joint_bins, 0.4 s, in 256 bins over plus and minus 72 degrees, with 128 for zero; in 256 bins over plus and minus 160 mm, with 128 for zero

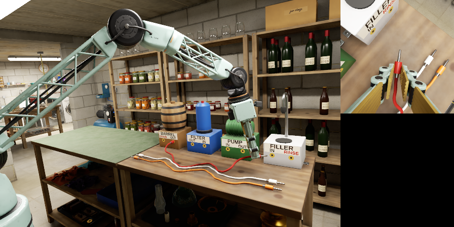R joints 37 50 71 -7 47 28, 829 -635 898, 11 -20 -97, -86 -50 1, 16. Torso joints 16. Base. Camera -120 -923 1263, 78 60 -17, 60 -80 -8

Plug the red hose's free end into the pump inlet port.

126 123 137 135 122 97 0 128 128 128 128
